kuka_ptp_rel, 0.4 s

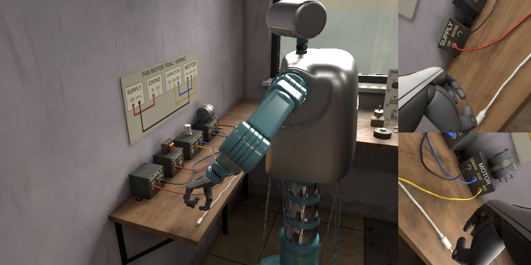R joints 38 80 -86 141 -2 -75 76, 298 -349 41, 1 -33 -94, 100 4 -1, 7, tips 18 31 106, 18 63 108, 6 43 74. L joints 40 85 -89 138 -2 -67 77, 299 381 38, 1 34 -94, -100 4 1, 7, tips 18 -31 106, 18 -63 108, 6 -44 74. Torso joints 373. Base. Camera -126 1177 699, 41 -83 -38, -90 -43 -5

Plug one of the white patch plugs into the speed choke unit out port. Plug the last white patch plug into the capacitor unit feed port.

R: PTP_REL {A1 -1.87, A2 -0.89, A3 -1.02, A4 -0.61, A5 -3.10, A6 -1.25, A7 2.68}
R: GRIP(7.3)
L: PTP_REL {A1 -1.47, A2 1.08, A3 -0.88, A4 -0.70, A5 -2.10, A6 0.51, A7 3.03}
L: GRIP(6.9)
